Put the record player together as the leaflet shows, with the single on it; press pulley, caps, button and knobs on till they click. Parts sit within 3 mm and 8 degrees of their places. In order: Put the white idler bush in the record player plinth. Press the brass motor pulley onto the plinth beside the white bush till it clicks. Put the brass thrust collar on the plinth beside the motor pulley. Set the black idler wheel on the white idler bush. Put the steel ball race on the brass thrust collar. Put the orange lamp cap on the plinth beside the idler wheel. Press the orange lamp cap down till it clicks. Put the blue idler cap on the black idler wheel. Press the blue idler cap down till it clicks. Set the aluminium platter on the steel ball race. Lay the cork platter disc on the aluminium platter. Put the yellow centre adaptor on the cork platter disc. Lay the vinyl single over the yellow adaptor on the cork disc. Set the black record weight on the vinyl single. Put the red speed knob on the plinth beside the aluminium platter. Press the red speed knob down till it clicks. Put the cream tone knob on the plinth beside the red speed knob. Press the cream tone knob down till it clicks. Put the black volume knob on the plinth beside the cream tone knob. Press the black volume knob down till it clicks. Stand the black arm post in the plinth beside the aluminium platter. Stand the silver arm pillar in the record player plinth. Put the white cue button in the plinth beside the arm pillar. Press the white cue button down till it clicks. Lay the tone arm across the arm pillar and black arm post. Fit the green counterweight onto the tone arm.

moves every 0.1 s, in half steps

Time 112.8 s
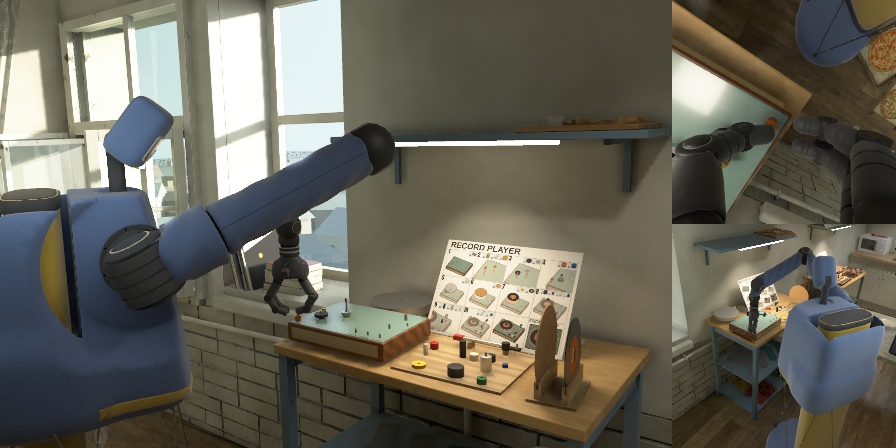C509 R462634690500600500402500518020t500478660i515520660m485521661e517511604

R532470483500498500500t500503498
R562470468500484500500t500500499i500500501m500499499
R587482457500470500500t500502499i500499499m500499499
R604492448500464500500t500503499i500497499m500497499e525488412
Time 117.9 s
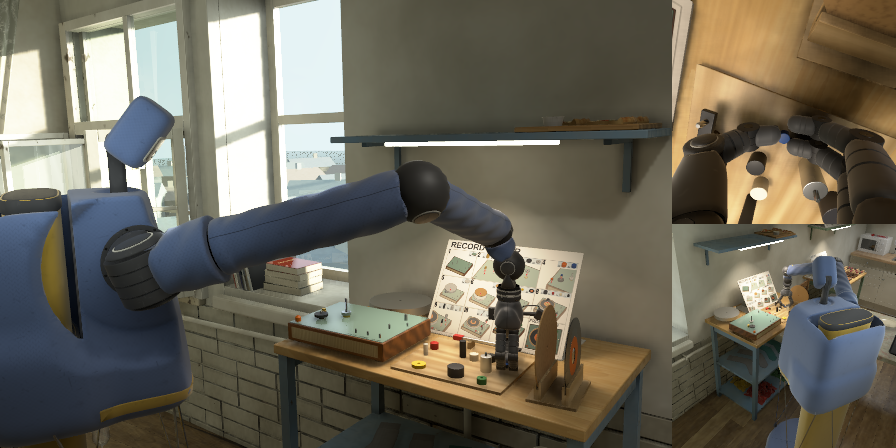C509 R604652620500600500466500406007t500485659i515513660m485514660e535529541

Ri500495500m500501500
Rt500500499i500500499m500499499
Rt500503499i500500499m500497499
Rt500505498i500499498m500495498
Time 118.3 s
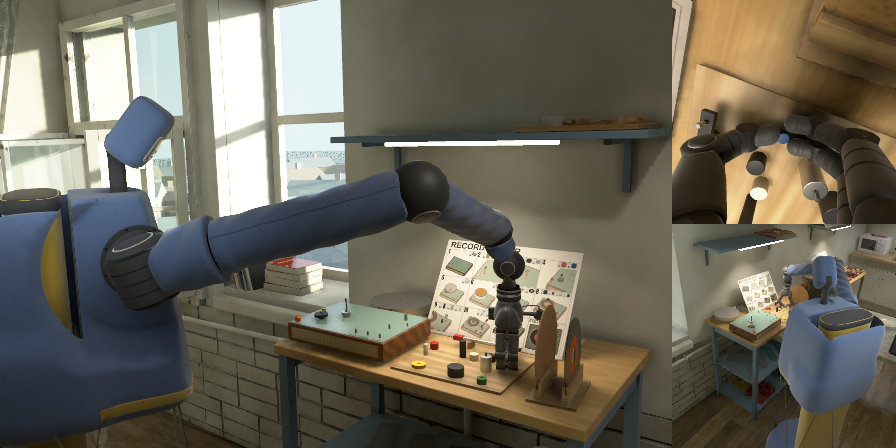C509 R604652620500600500466500406005t500484658i515510659m485514660e535529541

Rt500505498
hold
Ri500499500m500495498
Ri500499500
hold
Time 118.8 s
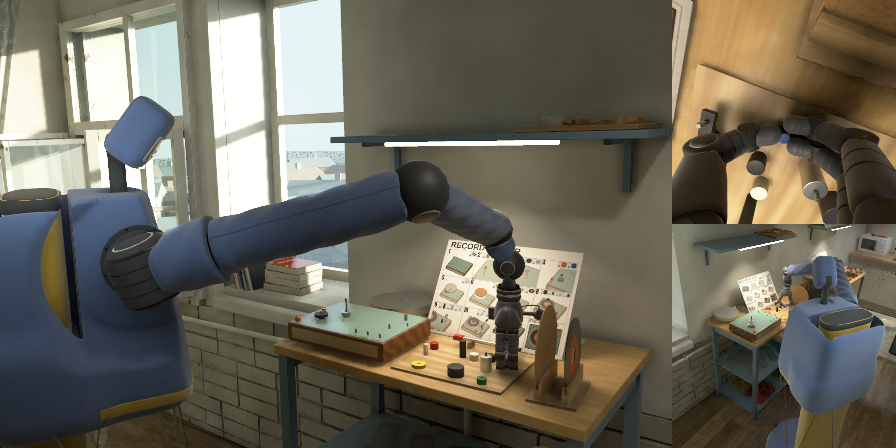C509 R604652621500600500466500406004t500485658i515508658m485514660e535529541

R498494502
R498472502
R496442502
R494408501
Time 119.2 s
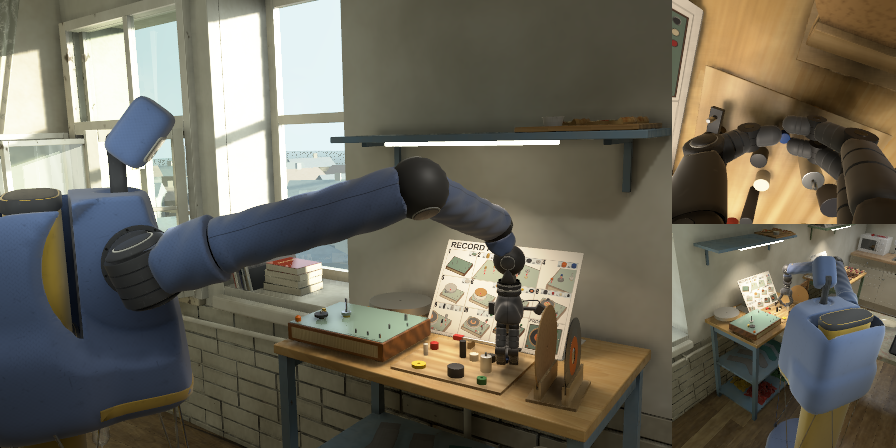C509 R604647621500600500466500406003t500485658i515508658m485514661e534527540

R489388505
R468386519498502502500
R442402536498504502500e480446514
R416434552498506500500
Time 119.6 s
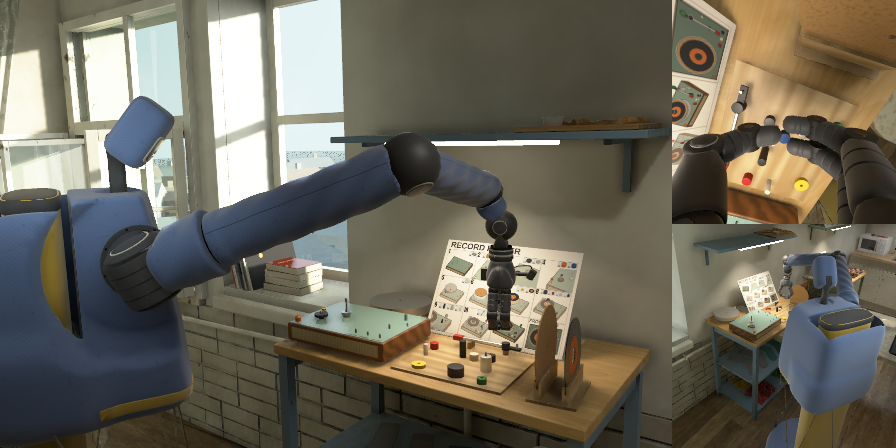C509 R598625624500600500465500406003t500485658i515508658m485514661e530514540

R397466560500508500500
R389488565500508502500
R387496567500508502500
R386498569500508502500e491474531
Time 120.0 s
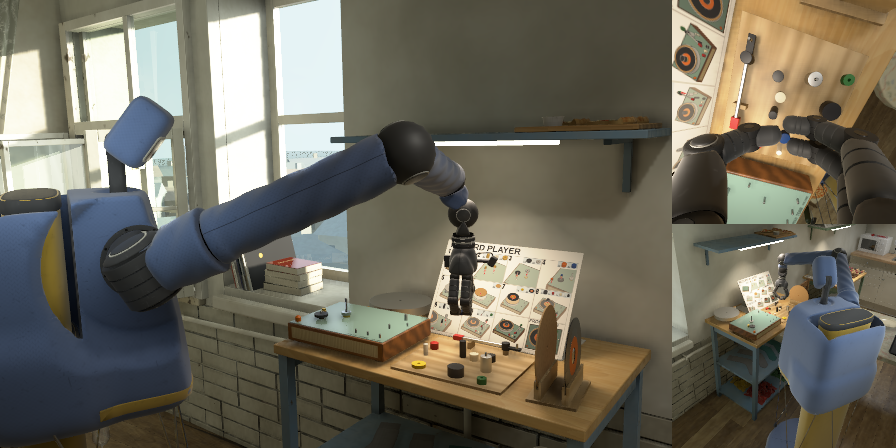C509 R576621637501600500460500409003t500485658i515508658m485514661e529511540

R385498567500508502500e486464537
R384496569500508502500e492478539
R385498567502508502500e500498538
R389500565502508502500
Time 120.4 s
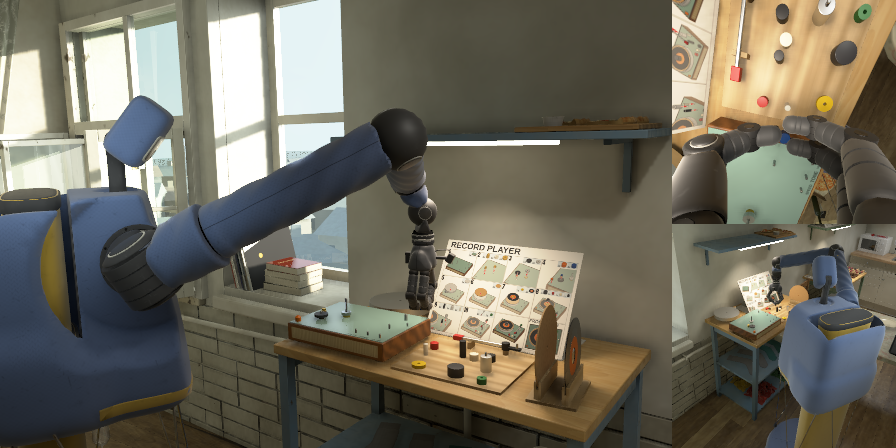C509 R552621651501600499454500411003t500485658i515508658m485514661e526505548

R387498567500508502500
R386498569500508502500
R386498569500508502500e496500558
R385498565502508502500e494500562
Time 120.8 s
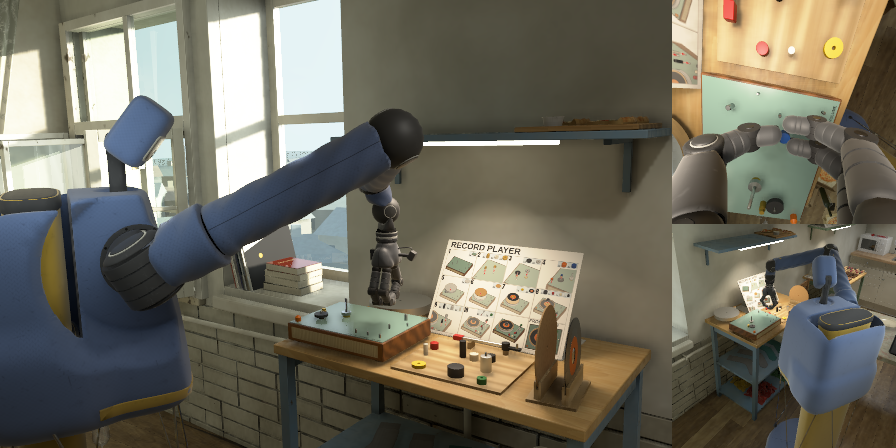C509 R529621664500600499449500414003t500485658i515508658m485514661e525504560

R385498565502508500500
R387498567500508500500
R389498567500508502500
R387498567500508502500e484504579
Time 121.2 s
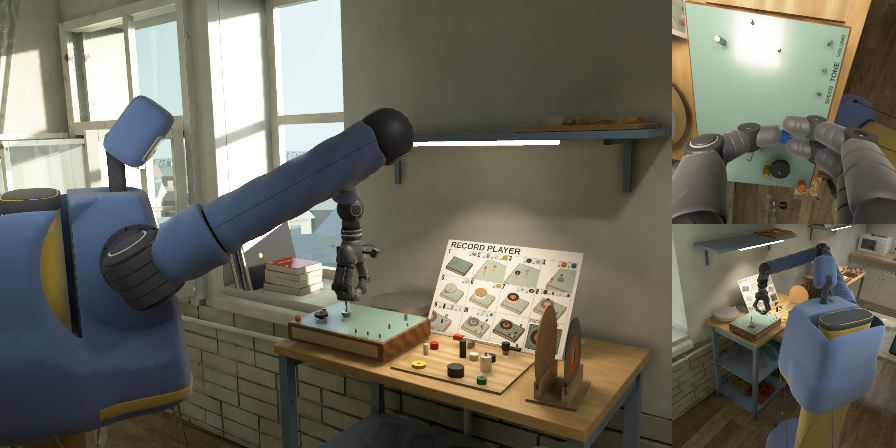C509 R505621678501600499444500417003t500485658i515508658m485514661e523504575

R389502565502508502500t500504498i500499500m500494497e480504582
R395516560502508502500
R410530551500506502500
R440544534500504500500
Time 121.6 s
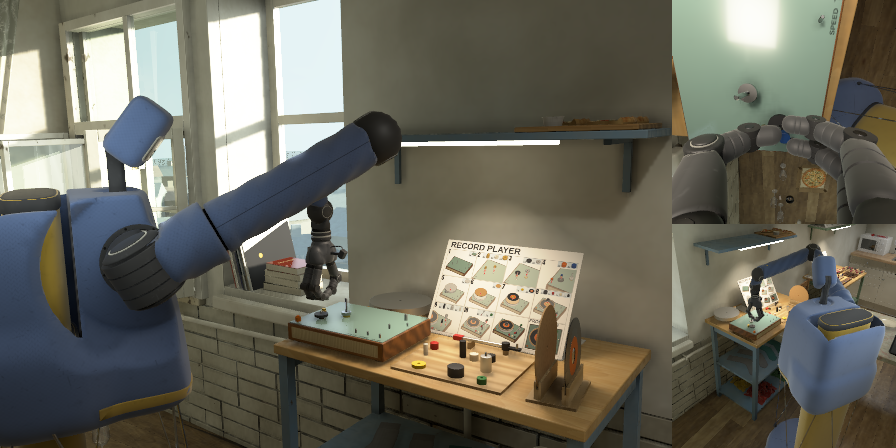C509 R484625690500600499439499421003t500486659i515507658m485514661e519506593

R470544517
R490528503
R496508500
hold
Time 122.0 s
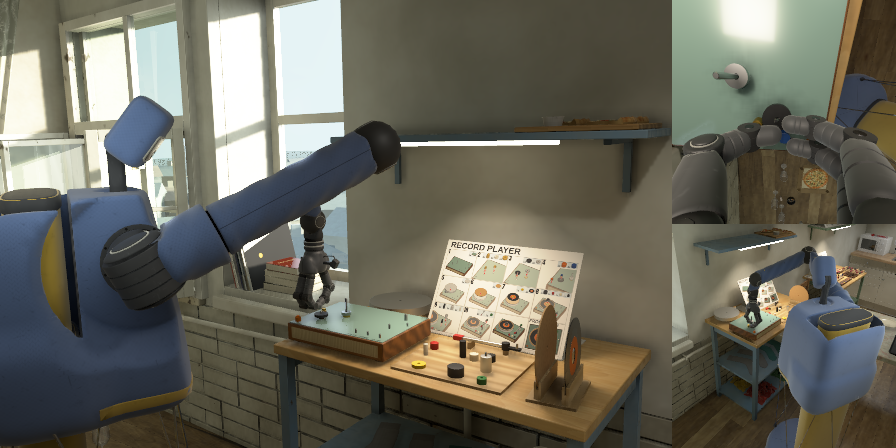C509 R480631692500600499439500421003t500486659i515507658m485514661e519510597

hold
R498498502
R504500502
R508500501
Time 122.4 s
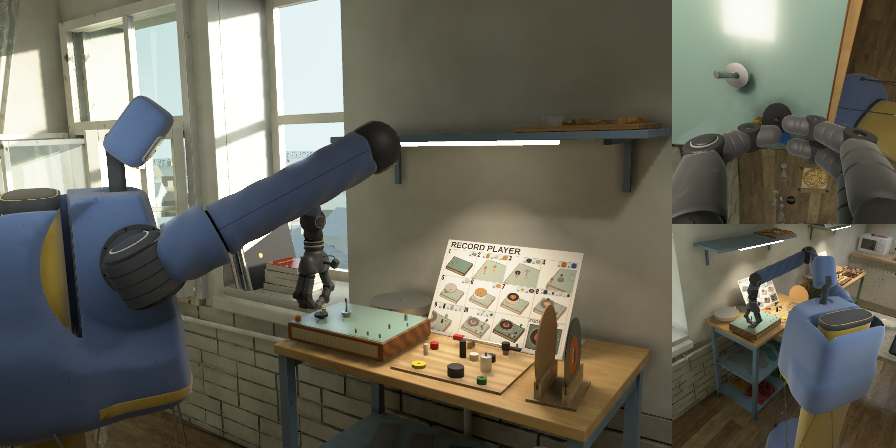C509 R480631693500600500439500421003t500486659i515507658m485514661e519510597

R510500499
R510500499
R510500501
R508500501
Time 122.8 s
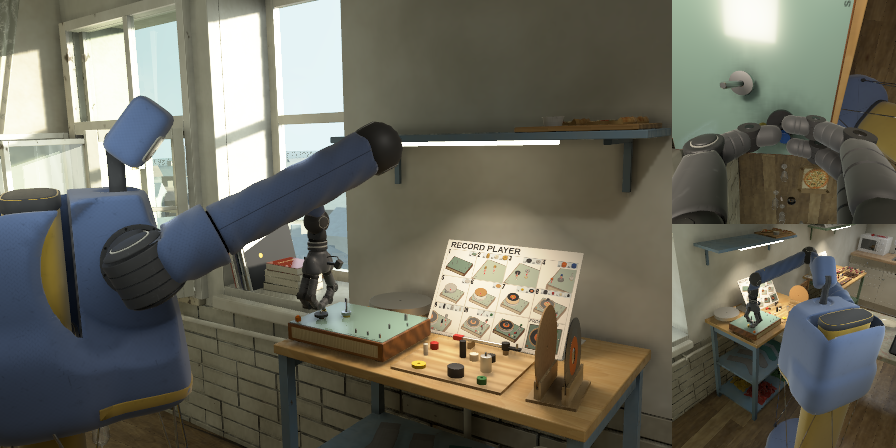C509 R483631692500600500439500421003t500486659i515507658m485514661e520510596

R508500501500500500500
R508500501
R504500500
R500504500
